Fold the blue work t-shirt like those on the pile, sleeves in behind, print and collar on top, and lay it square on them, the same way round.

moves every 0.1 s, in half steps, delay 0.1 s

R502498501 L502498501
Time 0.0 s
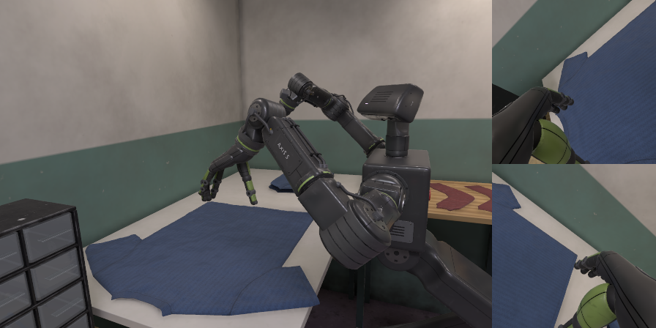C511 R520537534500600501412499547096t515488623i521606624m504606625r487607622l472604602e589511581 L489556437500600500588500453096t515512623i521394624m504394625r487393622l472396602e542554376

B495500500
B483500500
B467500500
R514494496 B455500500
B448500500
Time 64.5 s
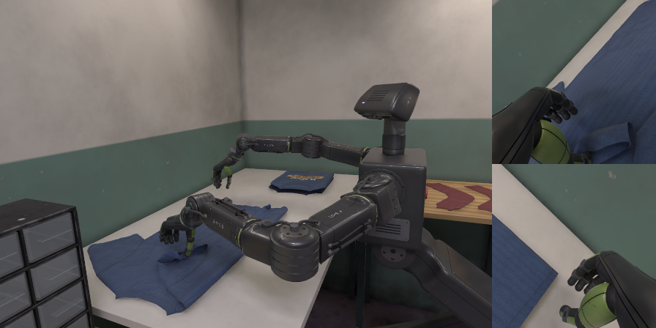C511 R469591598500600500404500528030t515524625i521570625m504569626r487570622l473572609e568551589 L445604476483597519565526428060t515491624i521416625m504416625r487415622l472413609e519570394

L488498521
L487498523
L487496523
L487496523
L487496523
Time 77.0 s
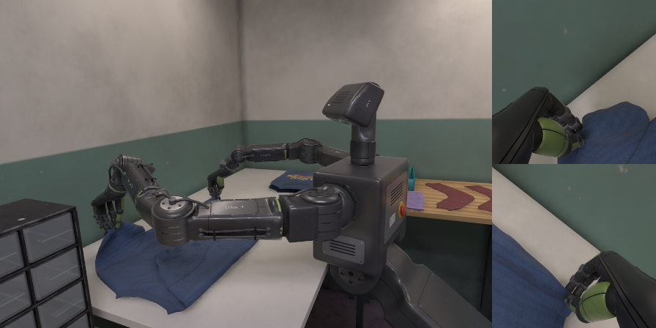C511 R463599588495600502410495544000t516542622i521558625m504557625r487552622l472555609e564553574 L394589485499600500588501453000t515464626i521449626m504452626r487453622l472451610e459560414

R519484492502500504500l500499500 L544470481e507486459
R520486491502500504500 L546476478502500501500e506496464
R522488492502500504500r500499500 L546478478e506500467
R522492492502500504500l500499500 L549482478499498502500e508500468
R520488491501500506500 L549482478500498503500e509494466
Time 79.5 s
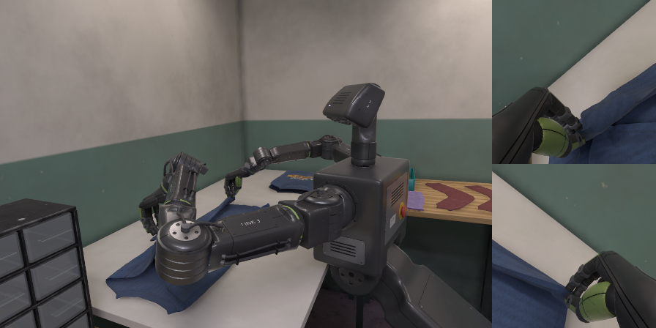C511 R480597580481598509412478543000t516542623i521557625m504556626r487551622l472553609e586552583 L435586465495600503589506455000t515464625i521449626m504452626r487453622l472451610e470561380

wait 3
R506500499 L508504496500500503500
R510504498500500503500 L515510494
R512506494502500504500 L522514492502500501500
R513506493502500504500 L523518490502500501500
R513506493502500504500 L524522489500500503500
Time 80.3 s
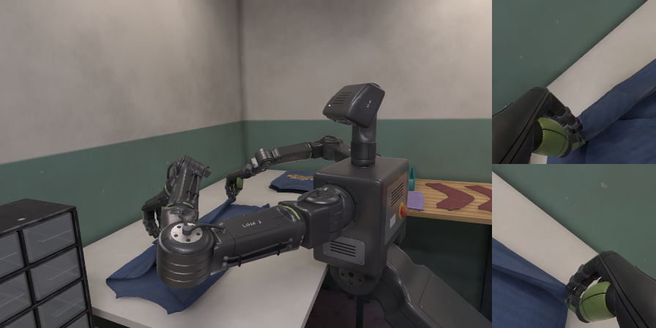C511 R481598579479597510413476543000t516542623i521557625m504556626r487551622l472553609e588553584 L438589464493600504589508455000t515464625i521449626m504452626r487453622l472451610e472562377

R515508494502500504500 L524524489500500503500
R514510496 L525526492
R514512496 L522526492
R511512496e504500501 L519526492
R511510496502500501500 L518526491
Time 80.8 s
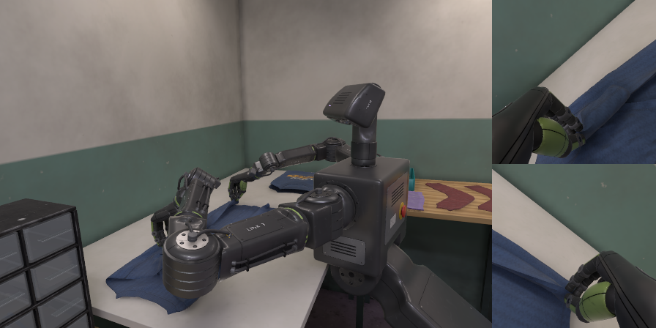C511 R484601578477597511413474543000t516542623i521557625m504556626r487551622l472553609e591555585 L443596461492600504589509455000t515464625i521449626m504452626r487453622l472451610e475563372

R510506498 L515522494
R508506499 L511516496
L507508498
R503500500
L503498500
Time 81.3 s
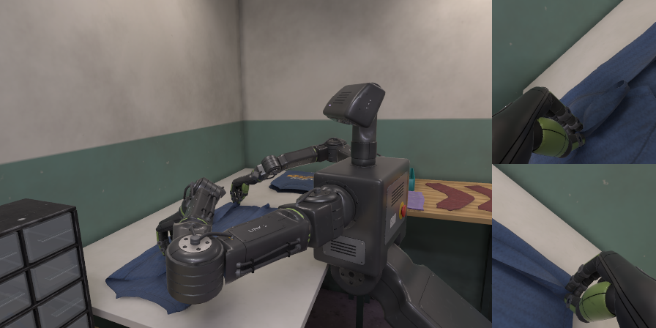C511 R486603577476596512413473542000t516542623i521557625m504556626r487551622l472553609e592555585 L446601460492600504589509455000t515464625i521449626m504452626r487453622l472451610e477564371

hold
hold
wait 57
R501498498498500496500 L504500498500500497500
R501500498497500495500 L505500497499500494500
R503500500495498493500 L507500498496500492500
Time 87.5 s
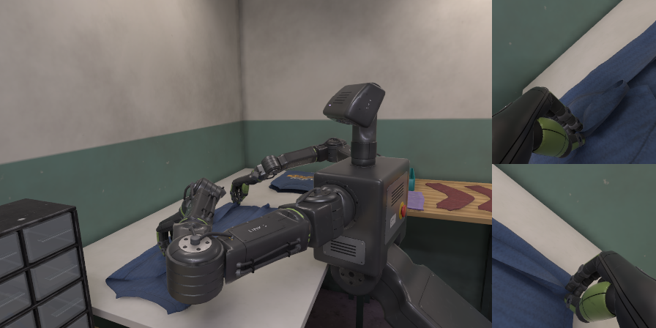C511 R486603577477597511413475543000t516542623i521557625m504556626r487551622l472553609e591555585 L446601460493600503589508455000t515464625i521449626m504452626r487453622l472451610e477564371

R504500501496498492500 L508500499495500491500
R503500500496500492500 L510502498495500491500
R503500500496500492500 L508502496495500491500
R503500500496500492500 L508500496496500492500
R503500500498500493500 L507500498498500493500
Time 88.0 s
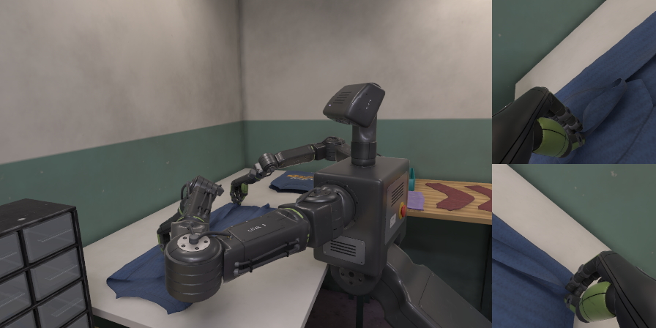C511 R486604577485599507411483543000t516542623i521557625m504556626r487551622l472553609e589553584 L448602459502600499589498455000t515464626i521449626m504452626r487453622l472451610e475564372

R503500500498500496500 L506498499498500496500
hold
hold
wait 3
R502498501498500499500t500509496i500493497m500496498r500502500l499502501 L500498500t502481493i499510496m500503497r500497500l499498500
R500496500498500496500t499494500i500506500m500508500r499514502l498511502 L499496502498500499500t501499498i501492501m499487501r499487502l496487503
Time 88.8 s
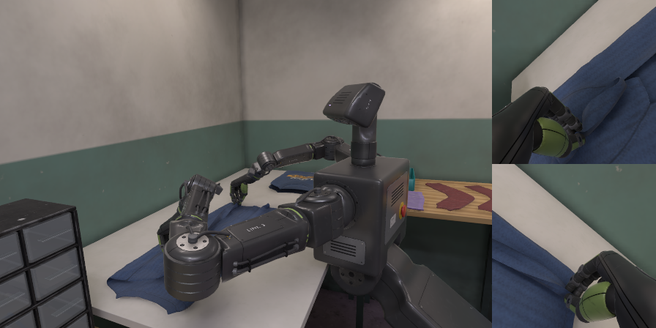C511 R486604577488599506411486543000t516542623i521557625m504556626r487551622l472553609e588553584 L449603459505600498589495455000t515464626i521449626m504452626r487453622l472451610e475564373

R500496500498500496500t499475502i500521501m500522500r500525501l498524502 L497494503t500522500i501471502m499470502r498470502l497470502
R500496500497500495500t499468502i500525501m500526500r500526500l500526500 L496494505500500497500t500533500i500466501m500462500r499465500l500465499
R498498499495500493500i500520500r501517499l501519499 L498494506498500496500t500530500i499476499r501476498
R497496497498500493500m500509499r501511499l502511498 L498494506t500515499i499486498r502489498l502487497
R497496500498500493500l502507498 L498494506497500497500i500494498r501493499l503494498
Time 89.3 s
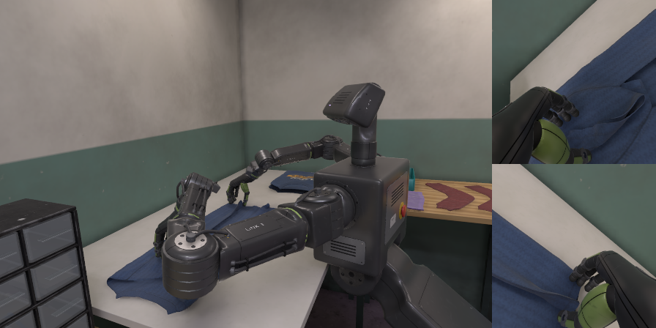C511 R486604577493600503410493543056t515512625i521582626m504582626r487580622l471582611e585552583 L448602460507600497589492455064t515493625i521416627m504413626r486416622l470414610e473564375

R499496502496500492500 L498494506498500496500i500496499
R499496502495500491500 L497496507498500496500
R497496500495500491500 L497498510497500497500e489492514
R497496500496502492500 L497498510497500497500
R497498500496500492500 L497496510498500496500
